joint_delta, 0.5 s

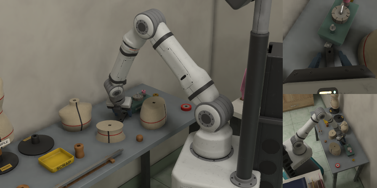R joints 18 40 114 -65 31 -54, 526 -260 17, 3 -50 -87, -100 -8 1, 59. Torso joints 371. Base. Camera -137 1316 984, 30 -84 -45, -94 -33 -2

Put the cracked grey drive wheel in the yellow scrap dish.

R500482502525508472507 B500500500
